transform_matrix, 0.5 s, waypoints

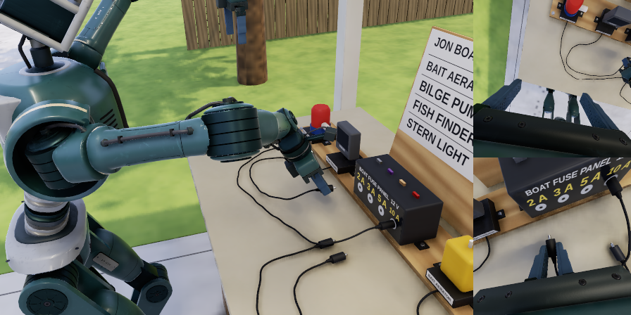R 593 -162 908, 49 -10 -87, -19 -98 0, 16. L 501 209 1212, 0 0 -100, 0 -100 0, 110. Base. Camera 186 -929 1496, 21 84 -50, 96 -28 -7
right matrix: 0.849 -0.193 0.492 0.593 -0.167 -0.981 -0.096 -0.162 0.501 0.000 -0.865 0.908; gripper: 0.016
left matrix: 1.000 0.001 0.001 0.501 0.001 -1.000 -0.001 0.209 0.001 0.001 -1.000 1.212; gripper: 0.110
base: 0.000 0.000 0.000

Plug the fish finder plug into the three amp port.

right matrix: 0.865 -0.062 0.497 0.640 -0.053 -0.998 -0.033 -0.220 0.498 0.002 -0.867 0.900; gripper: 0.000
left matrix: 1.000 0.001 0.001 0.501 0.001 -1.000 -0.001 0.208 0.001 0.001 -1.000 1.212
